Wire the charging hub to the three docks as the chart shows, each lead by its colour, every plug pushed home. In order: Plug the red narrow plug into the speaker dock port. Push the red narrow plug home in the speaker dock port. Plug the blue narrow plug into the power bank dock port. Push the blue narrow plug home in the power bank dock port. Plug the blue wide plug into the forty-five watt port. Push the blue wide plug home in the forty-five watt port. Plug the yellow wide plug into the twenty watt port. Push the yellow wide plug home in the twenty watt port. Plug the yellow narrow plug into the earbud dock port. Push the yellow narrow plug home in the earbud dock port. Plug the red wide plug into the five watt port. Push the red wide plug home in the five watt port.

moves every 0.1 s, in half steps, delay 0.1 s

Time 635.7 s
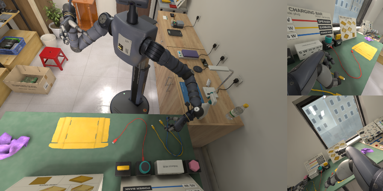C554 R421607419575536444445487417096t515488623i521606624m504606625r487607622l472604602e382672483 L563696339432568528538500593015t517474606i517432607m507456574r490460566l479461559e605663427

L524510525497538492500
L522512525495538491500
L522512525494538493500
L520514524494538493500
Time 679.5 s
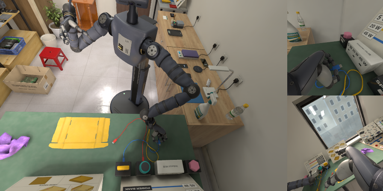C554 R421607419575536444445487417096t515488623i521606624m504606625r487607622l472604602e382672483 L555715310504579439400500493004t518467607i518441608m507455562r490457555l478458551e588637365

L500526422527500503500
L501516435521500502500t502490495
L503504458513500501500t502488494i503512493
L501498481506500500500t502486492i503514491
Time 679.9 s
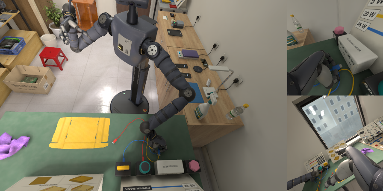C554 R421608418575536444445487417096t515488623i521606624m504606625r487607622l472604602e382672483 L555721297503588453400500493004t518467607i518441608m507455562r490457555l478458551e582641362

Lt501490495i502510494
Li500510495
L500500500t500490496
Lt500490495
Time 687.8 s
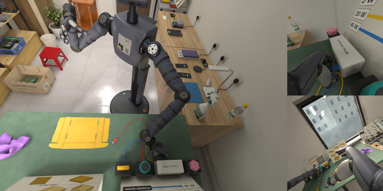C554 R421607420575535444445486417096t515488623i521606624m504606625r487607622l472604602e382672483 L556721287504589455400500492002t514465605i518440608m506455563r490458556l478458551e576645359

hold
hold
hold
L499500491r500499500
L500500500t505487494i503515491m500501502r500500502l500501501
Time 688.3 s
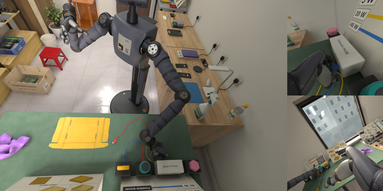C554 R421607419575535444445486417096t515488623i521606624m504606625r487607622l472604602e382672483 L556721287504589455400500492002t514465605i518440608m506455563r490458556l478458551e576645359

L500500500t504498499i501503497m500502507r500502506l501502505
Lt503507501i499494499m500500508r500502505l501503506
L499494497t502508501i499493499m500500509r500501507l501502506
L500490500496500498500t501508501i498493500
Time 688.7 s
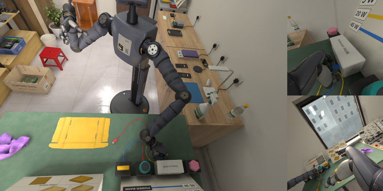C554 R421607419575536444445487417096t515488623i521606624m504606625r487607622l472604602e382672483 L555721288503589454400500492004t516467606i519438608m506456569r490459561l479460555e577644359

L501480507492500499500t500503500i499497500r500501503l500500503
L501470518486500498500r500500502
L500466537478500500500t500499500i500501500r500500501
L497472553475500498500
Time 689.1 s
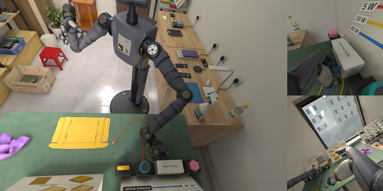C554 R421607418575536444445487417096t515488623i521606624m504606625r487607622l472604602e382672483 L556717289504586449400501492014t518473606i517432607m506456574r490460566l479461559e580642361

L495480548479500498500
L496490531487500499500
L498496514494500500500
hold
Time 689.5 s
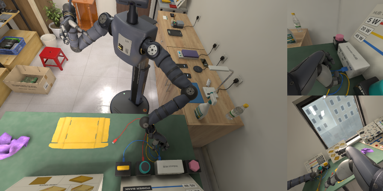C554 R421607419575536444445487417096t515488623i521606624m504606625r487607622l472604602e382672483 L555712298505577437400500492013t518473606i517433607m506456574r490460566l479461560e585639363

hold
hold
hold
Ri499500500m500493500r500499500
Ri497500500m500467494r500480501l501492504
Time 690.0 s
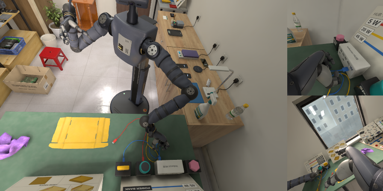C554 R421607419575536444445487417096t515488623i521606624m504606625r487607622l472604602e382672483 L555712299505577436400500492013t518473606i517433607m506456574r490460566l479461560e585638364

Ri495500500m501445473r501448487l503463506
Ri495500500m502450457r502438457l507439486
Rm502474462r502460447l506448460 L500500500
Rl504475456
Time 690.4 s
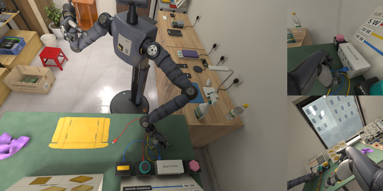C554 R421607419575536444445487417073t515488623i516605624m505547590r489544593l477550599e382672483 L555712298505577436400500492013t518473606i517433608m506456574r490460566l479461560e585638364

Rm500498493r501499488l500497472
Rm500499494r500500498l500500492
Rr500500498l501500498
Rr500501497l501500498
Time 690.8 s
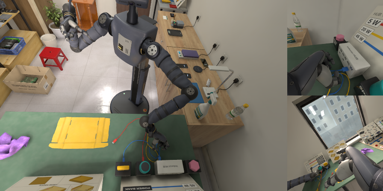C554 R421607419575536444445487417072t515488623i515605624m506543576r490540569l479538562e382672483 L555712298505577436400500493013t518473606i517433607m506456574r490460566l479461560e585639364

Rr500500498
Rr500500499
Rr500500499l500500499
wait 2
R482512501t500502500i500496501 L500494500
R460526503t500510501i500484501 L500488500
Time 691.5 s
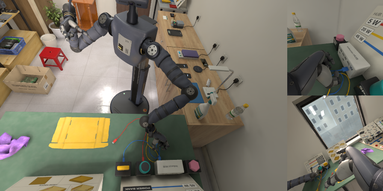C554 R421607419575536444445487417072t515488623i515605624m506543574r490540566l479539559e382672483 L555712298505577436400500493013t518473606i517433607m506456574r490460566l479461560e585639364

R438542504502500501500t500513501i500483497 L498476499500504500500
R423552507t500513499i500487493 L494466500500510500500
R419558512502500501500t500512492i501488483e535540541 L482456497497520501500
R423562518503500503500t500514484i501489486e534534538 L471448492497530501500
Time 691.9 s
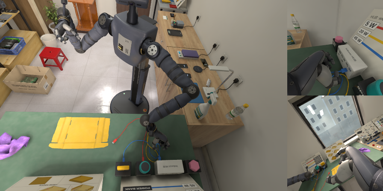C554 R408616419575536445445487417049t515501624i515586621m506543574r490540566l479539559e387679491 L554707298503577436400500496013t518473606i517433608m506456574r490460566l479461560e587636364

R430564527505502504500t500510485i501490492e530528543 L464446487498536499500
R437566536505502504500t501511490i501492498e531526545 L458450487497538501500
R444568546505500504500t501510496e531524545 L453452489497536501500
R448568552507500505500t500501500e531520545 L450452494497536501500
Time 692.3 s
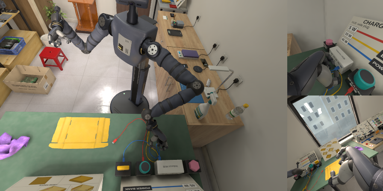C554 R392630425574539445445488417027t516516608i517572608m506543574r490540566l479539559e394686500 L546696296486575436402500521013t518473606i517433608m506456574r490460566l479461560e591629367

R453570556509500504500t500506498i501491497m500500498r500500498l500501498 L448456504497538501500
R457568560508500506500t500501499i500499500m500501500r500500501l500501500 L446462514497536501500
R462566564508500506500t501502500i500502501m500500501r500500501l500500501 L449468524497536503500
R466566566508500506500t500501501r500500501 L449472533497536503500
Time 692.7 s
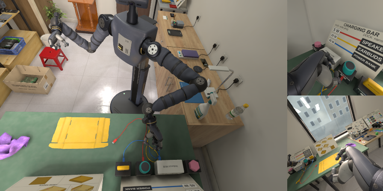C554 R382645437573544447445490417016t516524606i518565606m506543573r490540565l479540558e401690510 L534686297469574441412500547013t518473606i517433608m506456574r490460566l479461560e594625369

R471566568508500506500e531502556 L449476539497536501500
R479564571510500506500t500501500e532496570 L452480543497538501500
R485562576510500506500e535494567 L455484546498538504500
R492556575510500506500e537488572 L457488545498534504500
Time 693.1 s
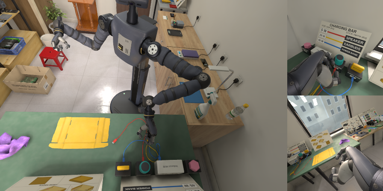C554 R375660453570551450445493417017t516525607i517570608m506543574r490540566l478539560e408691523 L522681305453573450428501570013t518473606i517433608m506456574r490460566l479461560e597620373

R499538554508500506500e526486557 L471492533499524502500e510494513
R501518529e516494529 L483496519500514500500e509504510
R502510516504500502500 L490498509500508500500e508504508
R502510516 L494500508502508501500e509510510
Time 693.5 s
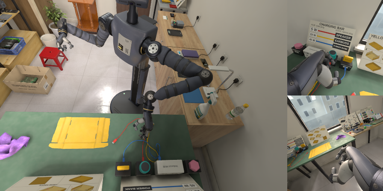C554 R374669465568556453445496416017t517525607i517570608m506543574r490540566l478539560e414689534 L514678313443572460443501582013t518473606i517433608m506456574r490460566l479461560e599619376

R501512518502500501500e502502505 L494498510502508501500e512518514
R503510519501500503500e515496506 L491496511499508502500e510524513
R503510519503500503500 L488498512499508502500e507520509
R503512519e514494514 L489500511499508502500e507520509
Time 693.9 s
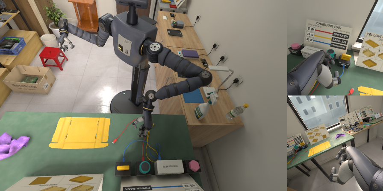C554 R374671469567557453445496416017t517525607i517570608m506543574r490540566l478539560e416689536 L513678315441572463447500585013t518473606i517433608m506456574r490460566l479461560e601622378

R501512518502500501500e513492521 L491502511500508500500e508520512
R504518532506500502500e522484535 L483496521499514502500e510522517
R510532554509502504500e533484544 L473496539499524502500e513526525
R511534561508502506500e539478551 L466494551499532502500e515516526
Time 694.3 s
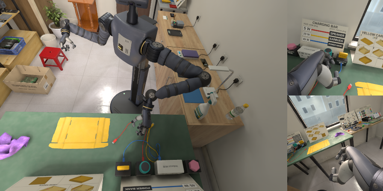C554 R375675474566560455445498416017t517525607i517570608m506543574r490540566l478539560e420687541 L510678318437571468454500589013t518473606i517433607m506456574r490460566l479461560e602626381

R508526547507500505500e530478543 L465498557499536502500
R504514528e517486522 L465500557498536504500
R502506510 L463502556498538504500
L467504558501538503500
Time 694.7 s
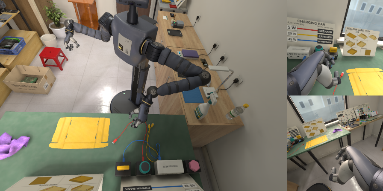C554 R377680484564564457444500417017t517525607i517570608m506543574r490540566l478539560e426683549 L502677331430570484478500598013t518473606i517433608m506456574r490460566l479461560e605628386

R500500500 L471506559501536503500
L474508563501536503500
L476512563501538503500
L476514562500538504500
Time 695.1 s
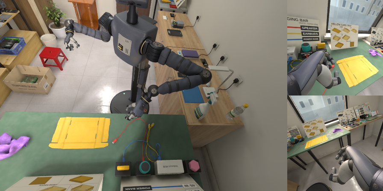C554 R377681484564564457445500417017t517525607i517570608m506543574r490540566l478539560e426683549 L495679345427568505506500600013t518473606i517433607m506456574r490460566l479461560e607627388

L477514560500536504500
L478516562501536503500
L480518563501536503500
L480518563501536503500
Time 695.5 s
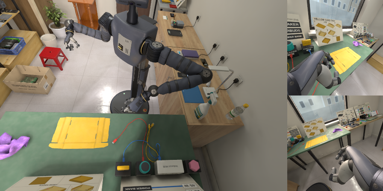C554 R377681484564564457445500417017t517525607i517570608m506543574r490540566l478539560e426683549 L490682360430567525534500594013t518473606i517433608m506456574r490460566l479461560e606625387

L480518563502536501500
L481518561502536501500
L482518559501536503500
L485516552501530503500
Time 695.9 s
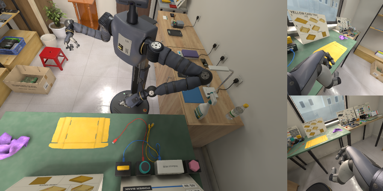C554 R377681484564564457445500417017t517525607i517570608m506543574r490540566l478539560e426683549 L486686374438566544558500581013t518473606i517433608m506456574r490460566l479461560e602623381

L489512537502522501500
L493508521502512501500
hold
L499500502500502500500
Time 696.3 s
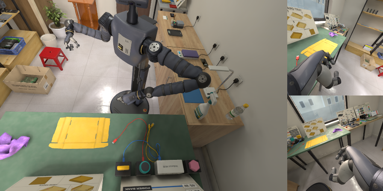C554 R377681484564564457445500417017t517525607i517570608m506543574r490540566l478539560e426683549 L484688383446564554571500570013t518473606i517433608m506456574r490460566l479461560e598623375

hold
L502500501
hold
hold
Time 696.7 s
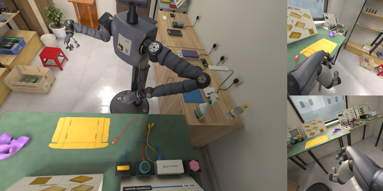C554 R377681484564564457445500417017t517525607i517570608m506543574r490540566l478539560e426683549 L484688383446564555572500570013t518473606i517433608m506456574r490460566l479461560e598622375

L500500500
hold
hold
B500500501
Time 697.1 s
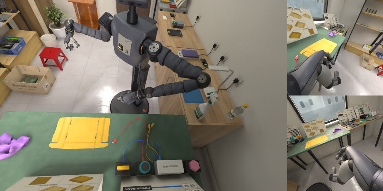C554 R377681484564564457445500417017t517525607i517570608m506543574r490540566l478539560e426683549 L484688383446564555572500570013t518473606i517433608m506456574r490460566l479461560e598622375

B500500505
B500500511
B500500517
B500500522
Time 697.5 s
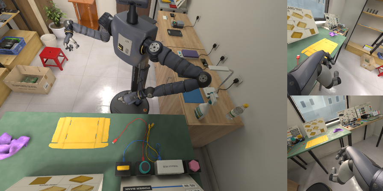C554 R377681482565564459446500416017t517525607i517570608m506543574r490540566l478539560e425683548 L486688383445564554570500571013t518473606i517433608m506456574r490460566l479461560e599622376

R501500498 B500500528
B500500534
B500500539
L503500499 B500500544
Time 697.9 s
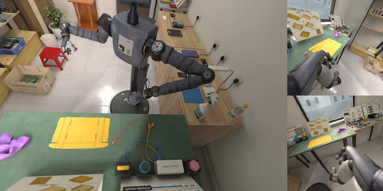C554 R377681470569564465454500411017t517525607i517570608m506543574r490540566l478539560e419683541 L494688382441564548563500577013t518473606i517433608m506456574r490460566l479461560e607622384

B500500548
R501500498 B500500553
B500500558
B500500562
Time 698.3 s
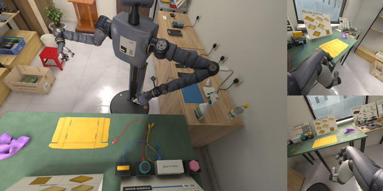C554 R379681451573564476469500405017t517525607i517570608m506543574r490540566l478539560e411683529 L509688382434564539551500586013t518473606i517433608m506456574r490460566l479461560e619622401

B500500566
B500500569
B500500572
B500500575
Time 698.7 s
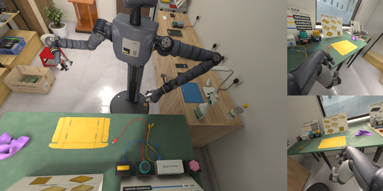C554 R386681427577564491489500401017t517525607i517570608m506543574r490540566l478539560e402683510 L528688385427564524532500595013t518473606i517433608m506456574r490460566l479461560e632622426

R500500500499500502500 B500500578
B500500580
L502500501500498500500 B500500582
B500500583
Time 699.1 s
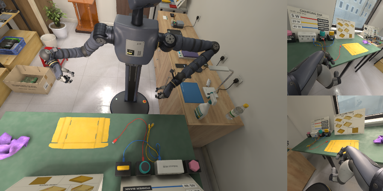C554 R401681400576564510513500401017t517525607i517570608m506543574r490540566l478539560e396683485 L548689394424564506508500600013t518473606i517433608m506456574r490460566l479461560e640622458

B500500584
B499500585
B499500586
B500500585
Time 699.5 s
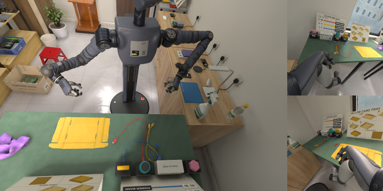C554 R427681375570564531541500409017t517525607i517570608m506543574r490540566l478539560e399683452 L569688412425564484479500598013t518473606i517433608m506456574r490460566l479461560e637622504

B500500584
B500500583
B500500582
B500500580
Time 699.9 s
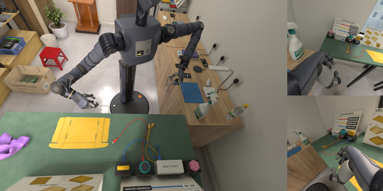C554 R451681361561564546560500420017t517525607i517570608m506543574r490540566l478539560e405683433 L582688429431564467457500590013t518473606i517433608m506456574r490460566l479461560e629622530

B500500577
B500500575
L498500499 B500500572
B500500569
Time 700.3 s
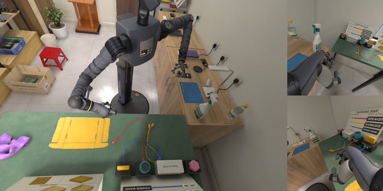C554 R479681353549564559577500436017t517525607i517570608m506543574r490540566l478539560e418683411 L591689449440564452437500578013t518473606i517433608m506456574r490460566l479461560e613622558

B500500565
B500500561
B500500556
B500500552
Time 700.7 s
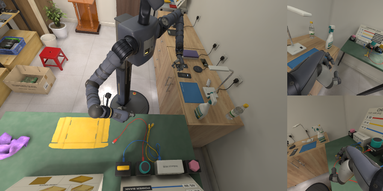C554 R503681351536564567588500453017t517525607i517570608m506543574r490540566l478539560e432683396 L594688467451564441423500564013t518473606i517433608m506456574r490460566l479461560e594622579

B500500547
B500500543
R498500499 B500500537
L501500498 B500500532
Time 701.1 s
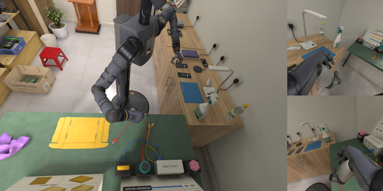C554 R521681352527564572594500465017t517525607i517570608m506543574r490540566l478539560e445683386 L594688480459564435415500553013t518473606i517433608m506456574r490460566l479461560e577622592

B500500526
L501498498500502500500 B500500521
B500500515
R498500499 L498500499 B500500509
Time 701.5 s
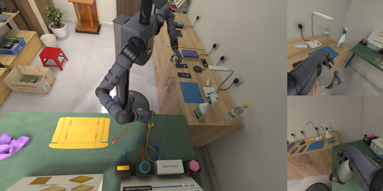C554 R530681354521564574596500473017t517525607i517570608m506543574r490540566l478539560e453683382 L594688487464564432412500547013t518473606i517433608m506456574r490460566l479461560e568622598

B501500504
B509500507
R500500500 B524501517
B538501528
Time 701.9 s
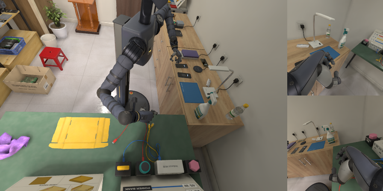C554 R534681354520564574597499475017t517525607i517570608m506543574r490540566l478539560e456683380 L594688488466564431411501545013t518473606i517433608m506456574r490460566l479461560e566622599

B547502533
R512502498 B549502534
B544501530
B531501521
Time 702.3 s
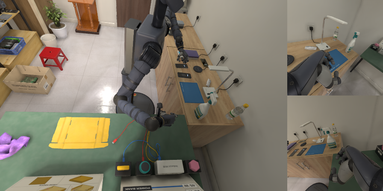C554 R568681352511564576599500485017t517525607i517570608m506543574r490540566l478539560e484683371 L614689491473564428406500535013t518473606i517433608m506456574r490460566l479461560e571622599

B515500512
R488498502
hold
hold
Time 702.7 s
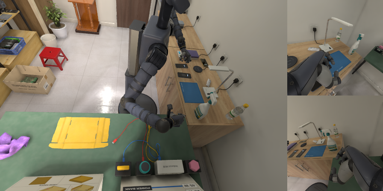C554 R576681352509564576599500488017t517525607i517570608m506543574r490540566l478539560e496683367 L618688493475564427405500533013t518473606i517433608m506456574r490460566l479461560e575622599

hold
hold
hold
hold
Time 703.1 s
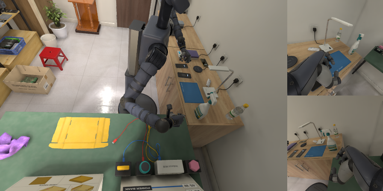C554 R576681352509564576599500488017t517525607i517570608m506543574r490540566l478539560e496683367 L618688493475564427405500533013t518473606i517433608m506456574r490460566l479461560e574622599

R482512497500504500500
R466526494498510499500
R447542491496518500500
R433552489495522502500
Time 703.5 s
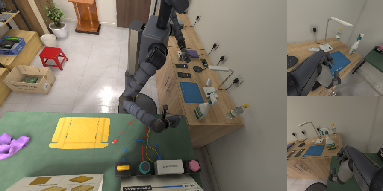C554 R571685351514565575598499483017t517525607i517570608m506543574r490540566l478539560e493684371 L618688493475564427405500532013t518473606i517433608m506456574r490460566l479461560e574622599

R427556489492522503500
R427556489488522504500
R429556488482522506500
R433554489479520509500
